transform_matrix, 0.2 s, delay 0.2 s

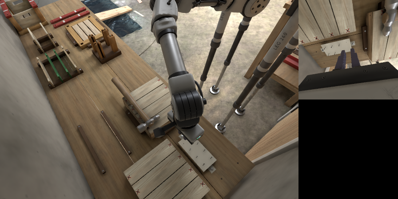R 737 203 118, -10 0 -100, 1 -100 0, 16. Base. Camera 932 329 686, -27 -47 -84, -81 59 -7
matrix: 0.995 0.010 -0.099 0.737 0.010 -1.000 -0.003 0.203 -0.099 0.002 -0.995 0.118; gripper: 0.016
base: 0.000 0.000 0.000

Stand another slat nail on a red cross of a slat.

matrix: 0.992 0.010 -0.129 0.725 0.010 -1.000 0.002 0.244 -0.129 -0.003 -0.992 0.062
